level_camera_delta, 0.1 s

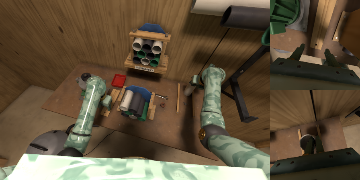R 398 567 451, 14 89 43, 96 -1 -28, 9. L -189 584 303, -9 99 4, 95 10 -31, 69. Base. Head 3 54. Camera 663, 0 81 59, 100 0 0

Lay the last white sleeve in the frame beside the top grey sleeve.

R499496499501499499491 L500500500 B500500500 E501500
